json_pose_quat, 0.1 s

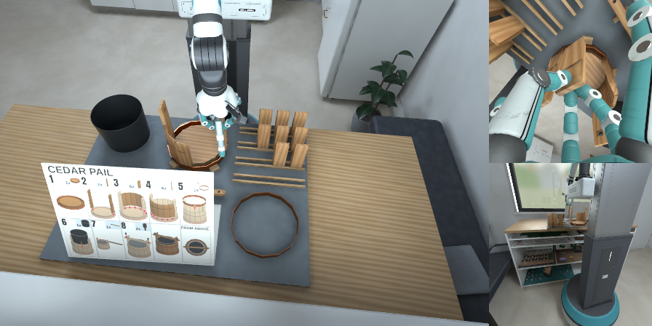R 609 72 1071, -9 3 -100, -19 -98 -1, 8, tips 0 -12 146, 90 -29 145, 6 10 146, -7 10 145, -93 -30 144. Base. Camera 1164 150 1704, -56 -1 -83, -3 100 2
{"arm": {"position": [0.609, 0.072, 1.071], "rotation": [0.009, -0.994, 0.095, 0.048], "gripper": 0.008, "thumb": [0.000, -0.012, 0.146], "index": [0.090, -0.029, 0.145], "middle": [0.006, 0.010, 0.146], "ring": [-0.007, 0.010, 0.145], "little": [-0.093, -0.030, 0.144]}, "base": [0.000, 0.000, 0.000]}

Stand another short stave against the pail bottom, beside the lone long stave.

{"arm": {"position": [0.589, 0.071, 1.041], "rotation": [0.010, -0.977, 0.207, 0.055], "gripper": 0.000, "thumb": [0.000, 0.001, 0.139], "middle": [0.001, -0.001, 0.140], "ring": [-0.002, 0.002, 0.140], "little": [-0.091, -0.030, 0.145]}}
